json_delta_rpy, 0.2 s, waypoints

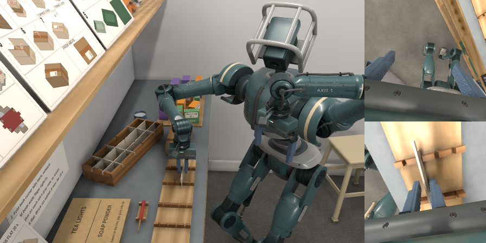R 391 -158 52, 0 0 -100, 74 -67 0, 18. L 340 241 343, 0 0 -100, 0 -100 0, 110. Base. Camera 1071 782 943, -51 -70 -49, -80 60 -3

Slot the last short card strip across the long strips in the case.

{"right": {"position": {"x": 0.1, "y": 0.1, "z": -0.5}, "grip": 0.01}, "base": {"forward": 0.2, "left": 0.1, "turn_left": 0.0}}
